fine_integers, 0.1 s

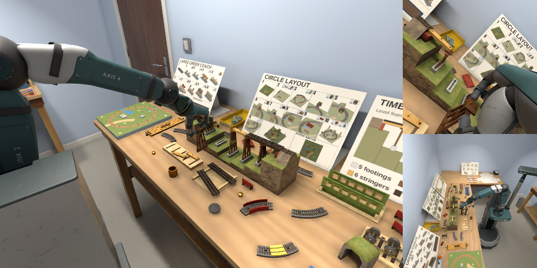R 145 -503 154, 2 -6 -100, 12 -99 7, 17, tips 17 24 106, 17 68 108, 7 45 63. Base. Camera -460 -151 562, 74 -44 -51, -54 -84 -7
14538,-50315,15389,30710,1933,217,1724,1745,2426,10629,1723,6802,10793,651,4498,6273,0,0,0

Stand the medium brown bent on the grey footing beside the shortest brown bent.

14839,-51206,15485,30710,1936,213,189,1719,2732,10475,1751,6169,10596,651,4500,6263,-16,0,-1
